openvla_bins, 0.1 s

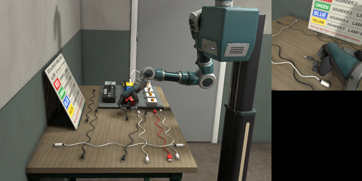R -38 104 1616, 2 98 -19, -99 0 -12, 9, tips 17 30 106, 18 64 108, 6 43 74, -10 40 66, -21 39 60. Base. Camera 591, 3 -96 -29

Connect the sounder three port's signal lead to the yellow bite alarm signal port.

127 133 124 128 126 127 24 128 128 128 128 128 128 128 128 128 128 128 128 128 128 128 128 128 128
